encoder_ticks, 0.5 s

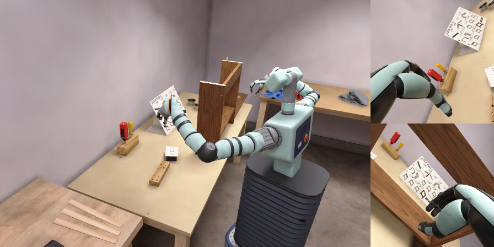R joints -6 88 45 123 117 -80 36, 418 -368 1123, 22 7 -97, 92 33 23, 22, tips 13 22 104, 18 57 105, 3 57 105. L joints 52 85 -16 89 115 -78 19, 565 420 1116, 19 -7 -98, -93 31 -20, 32, tips 16 -8 103, 13 -68 93, 5 -37 62. Torso joints 220. Base. Camera -324 1304 1787, 56 -68 -47, -76 -65 4
1983,3051,2557,3442,3380,1143,2457,22,13,22,104,18,57,105,3,57,105,2634,3020,1871,3057,3351,1159,2269,32,16,-8,103,13,-68,93,5,-37,62,220,0,0,2048

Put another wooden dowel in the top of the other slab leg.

1982,3050,2557,3442,3380,1143,2457,22,13,22,104,18,57,105,3,57,105,2581,2919,1794,3055,3180,1247,2300,22,13,-14,90,14,-56,92,5,-36,63,220,0,0,2048
